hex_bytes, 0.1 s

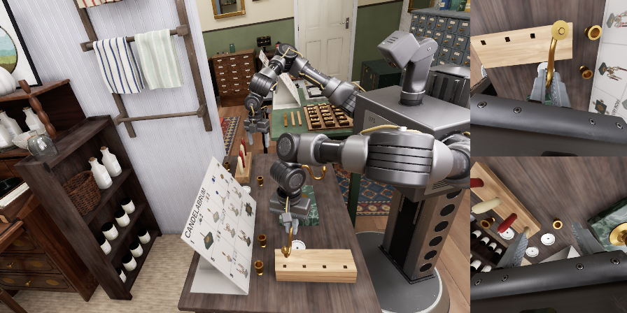R 25 578 1056, 0 100 0, 85 0 -53, 76. L 82 617 553, 1 100 0, -89 1 46, 11. Base. Camera 780, -8 51 85, 99 15 0

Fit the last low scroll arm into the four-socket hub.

8008008008008008004EE71E8DB77580D7FF971FFF800800800
